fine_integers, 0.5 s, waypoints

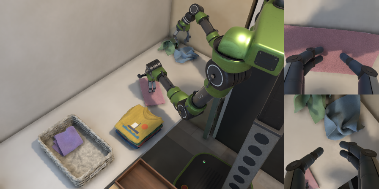R 629 -396 992, 0 0 -100, -75 -66 0, 37, tips 0 -28 146, 12 26 147, -12 26 147. L 588 -9 856, -1 1 -100, 76 -65 -1, 37, tips 0 27 146, 12 -26 147, -12 -27 147. Base. Camera -140 978 2050, 44 -54 -72, -77 -64 1
62937,-39578,99239,-28596,12969,36,3658,0,-2767,14582,1152,2627,14708,-1151,2574,14705,58817,-905,85623,-28408,-13186,84,3691,0,2735,14564,1152,-2650,14670,-1151,-2682,14651,0,0,0

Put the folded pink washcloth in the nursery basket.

62932,-39579,99239,-28595,12968,40,3632,0,-2779,14579,1152,2556,14699,-1151,2588,14701,58779,-929,84002,-28417,-13181,64,3715,0,2662,14558,1152,-2664,14667,-1151,-2611,14644,1,-7,-5
